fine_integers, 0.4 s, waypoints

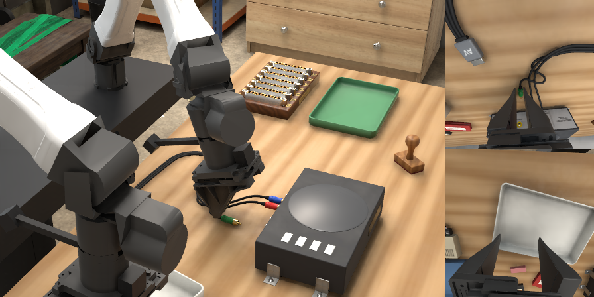R 398 -305 880, -5 1 -100, 7 100 0, 75. L 425 43 822, 33 1 -95, 1 100 1, 15. Camera 844 -843 1545, -36 77 -53, 91 42 0
39762,-30529,88033,-1067,-30850,-86,7500,42520,4311,82223,103,28095,147,1456

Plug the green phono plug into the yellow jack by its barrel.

39765,-30542,88034,-1072,-30851,-85,7500,43853,3324,83623,34,27708,-247,1456
